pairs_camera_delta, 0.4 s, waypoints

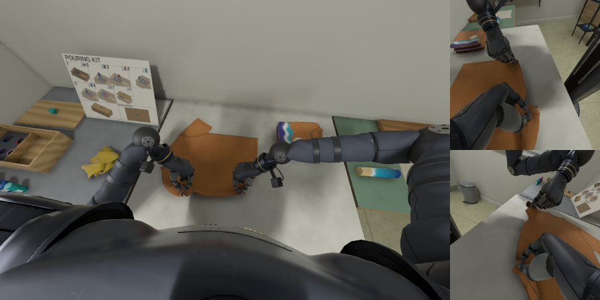R 63 153 594, -4 76 65, -99 -12 8, 0, tips 16 40 124, 20 55 125, 7 45 63, -10 43 55, -22 42 51. L -159 142 559, -16 84 52, -97 -3 -25, 0, tips 15 -40 123, 17 -55 124, 7 -45 63, -10 -43 56, -22 -42 51. Base. Head 8 60. Camera 639, 0 -50 -87

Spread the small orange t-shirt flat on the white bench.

R: position x=+1 y=-14 z=+0 rotation rx=-13.5 ry=-2.0 rz=+1.2 thumb thumb_x=+1 thumb_y=+18 thumb_z=-7 index index_x=+0 index_y=-17 index_z=-7 middle middle_x=+0 middle_y=+0 middle_z=+0 ring ring_x=+0 ring_y=+0 ring_z=+0 little little_x=+0 little_y=+0 little_z=+0 | L: position x=+4 y=-28 z=+2 rotation rx=-11.4 ry=-1.5 rz=+0.5 grip=+1 thumb thumb_x=+5 thumb_y=-35 thumb_z=-19 index index_x=+7 index_y=+34 index_z=-20 middle middle_x=+0 middle_y=+0 middle_z=+0 ring ring_x=+0 ring_y=+0 ring_z=+0 little little_x=+0 little_y=+0 little_z=+0 | base forward=+0 left=+0 turn_left=+0.0 | head pan=+0.1 tilt=-0.1
